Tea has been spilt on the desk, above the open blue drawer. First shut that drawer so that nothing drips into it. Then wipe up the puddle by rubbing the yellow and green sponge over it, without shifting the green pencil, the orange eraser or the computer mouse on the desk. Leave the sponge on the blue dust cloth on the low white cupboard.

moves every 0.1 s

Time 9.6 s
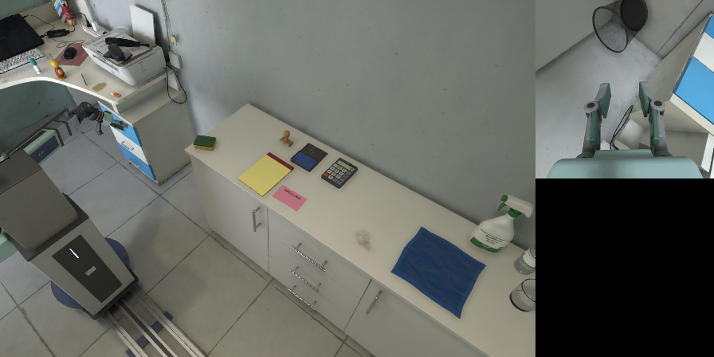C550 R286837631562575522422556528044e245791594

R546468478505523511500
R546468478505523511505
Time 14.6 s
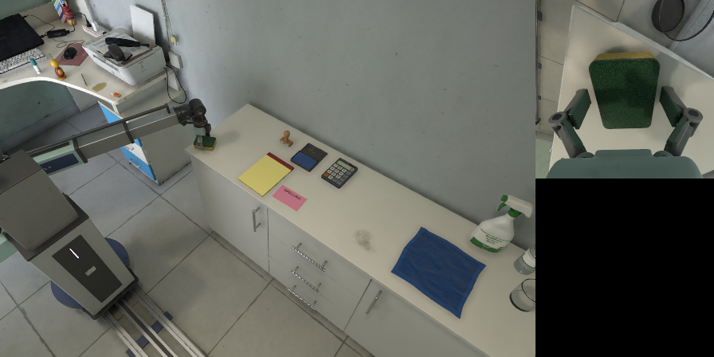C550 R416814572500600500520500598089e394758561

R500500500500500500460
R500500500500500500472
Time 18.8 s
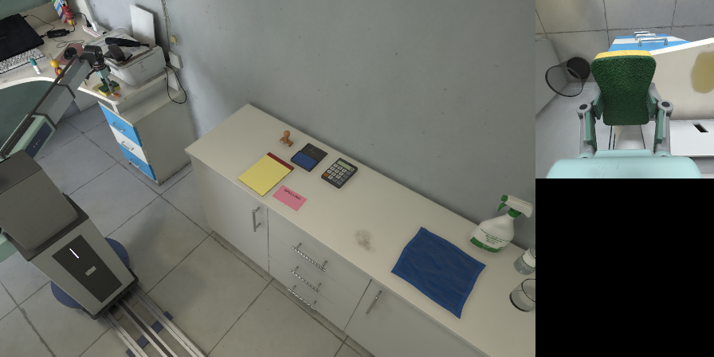C550 R262802678500600500423501564055e257747654

R445513550
R449513547
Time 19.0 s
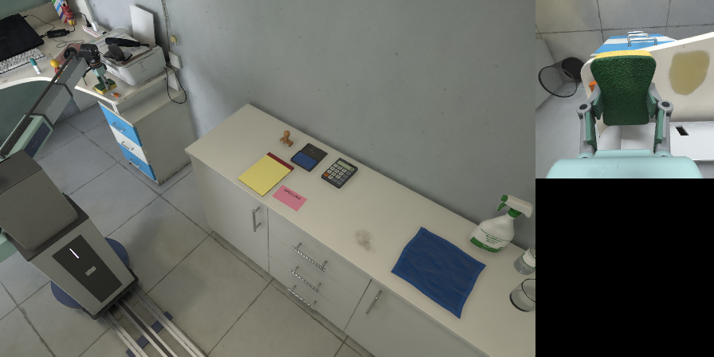C550 R253804686501600500423501564055e250749662

R458511538
R469508529
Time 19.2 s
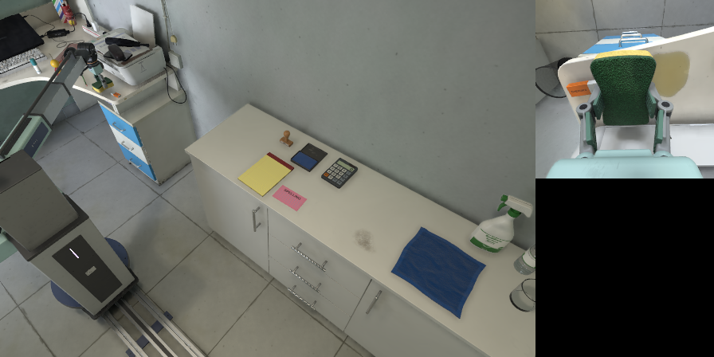C550 R245806693501600500423501564055e243751669

R481505517
R491502509
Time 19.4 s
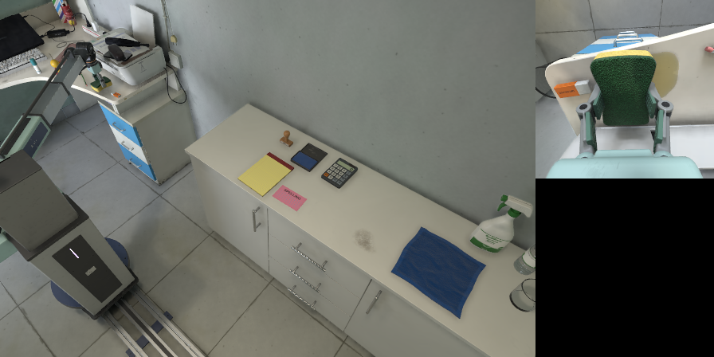C550 R241807697500600500423501564055e240752672

hold
hold
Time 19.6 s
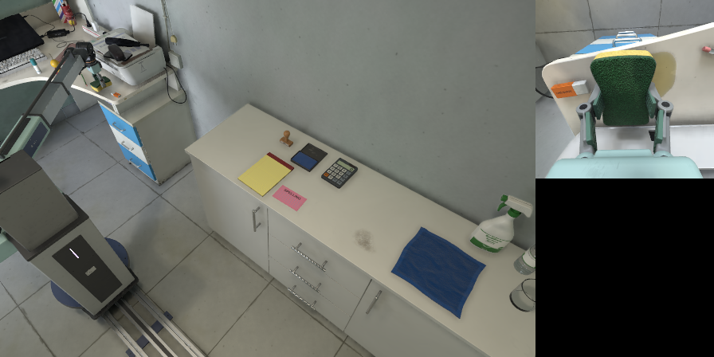C550 R241807698500600500423500564055e239752673

hold
hold
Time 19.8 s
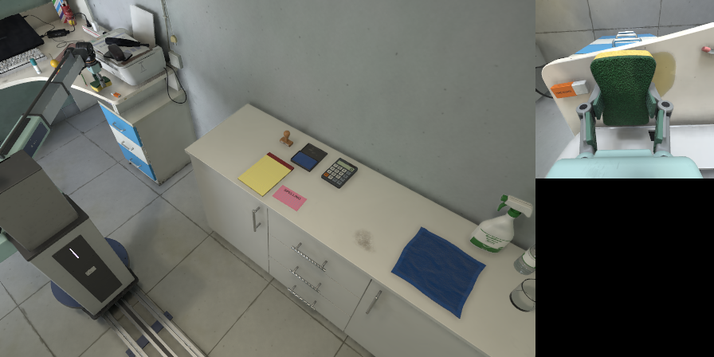C550 R241807698500600500423500564055e239752673

R498505501500499500500
R495514503
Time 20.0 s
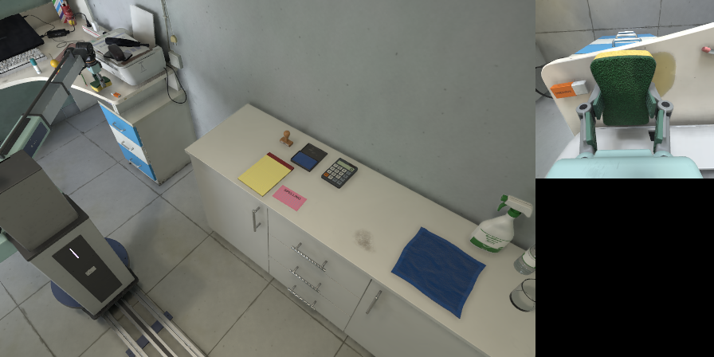C550 R241807698500600500423500564055e239752673

R492523505
R490529507
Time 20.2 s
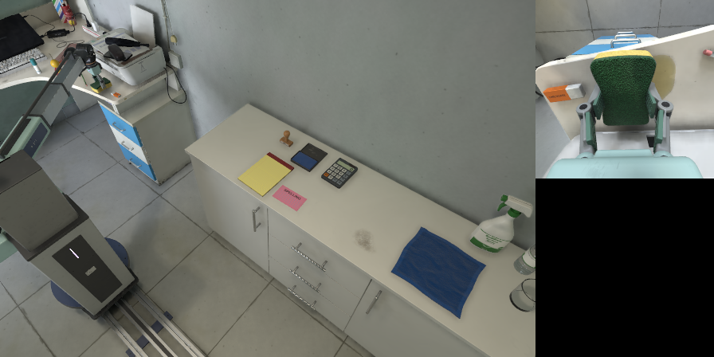C550 R239810698500600500423500563055e238755673

R486525510
R479513517
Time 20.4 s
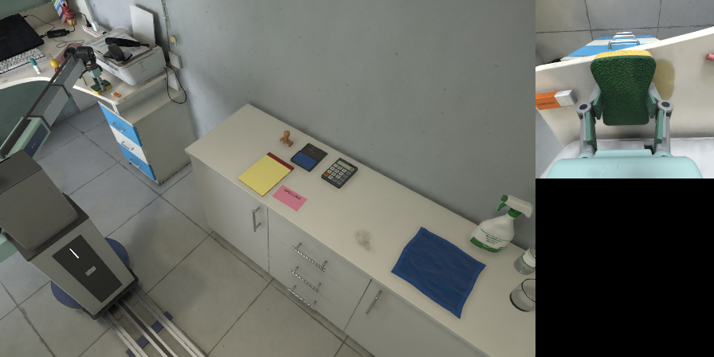C550 R237815700500600500423500563055e236759675

R474501523
R472497529
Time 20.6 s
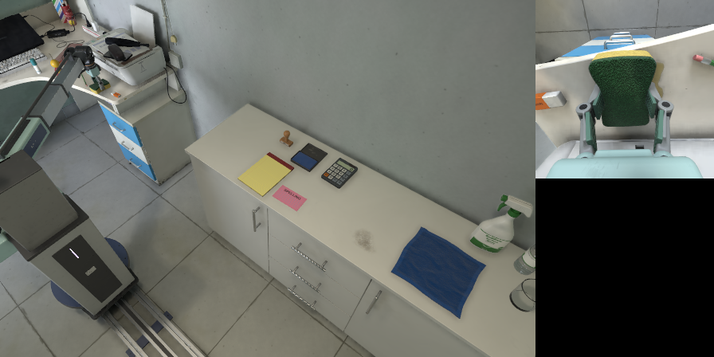C550 R233815703500600500423500563055e233759678

R482499524
R501501513
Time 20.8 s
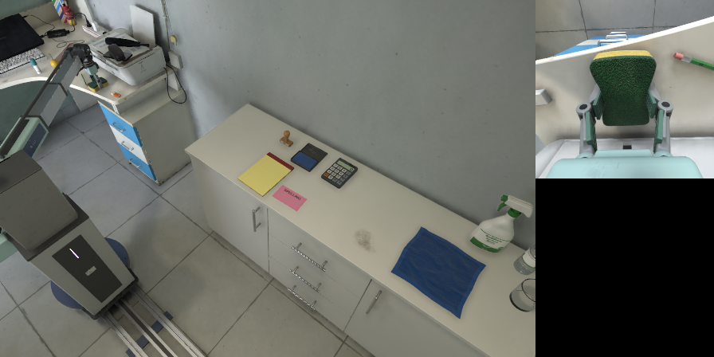C550 R230815707500600500422501563055e229759682

R518503498
R530503485
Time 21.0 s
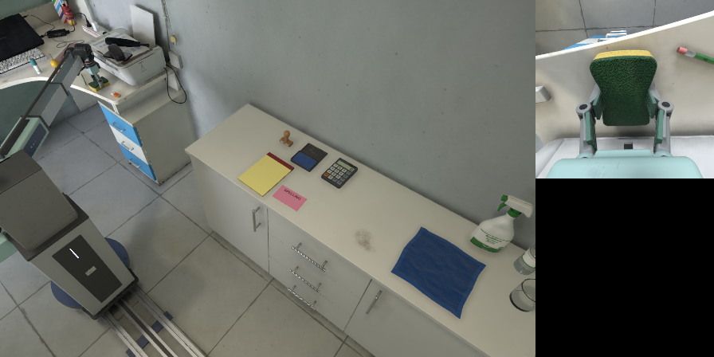C550 R233815707500600500423500563055e231759683

R524503479
R508502481
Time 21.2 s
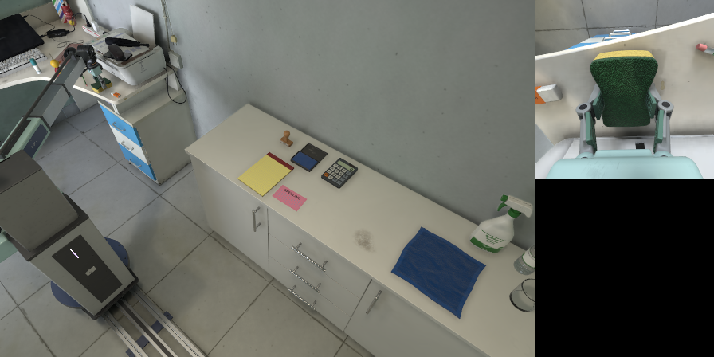C550 R237816704500600500423500563055e235759680

R489502492
R475502507
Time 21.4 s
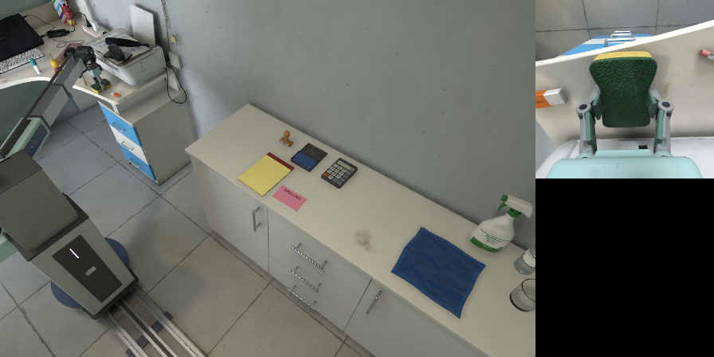C550 R236816703500600500423500563055e235759677

R473502518
R482502524
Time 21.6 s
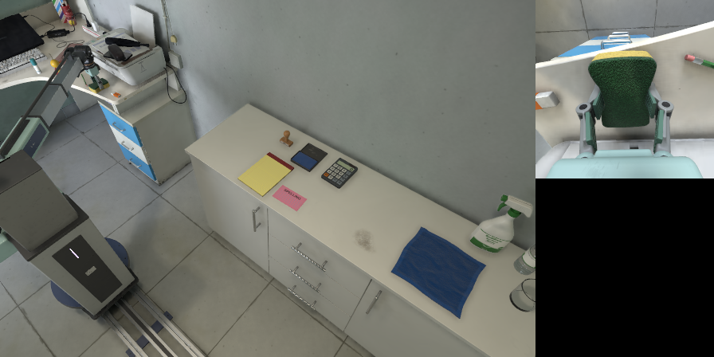C550 R231816705500600500423500563055e231760679

R499502517
R516502501
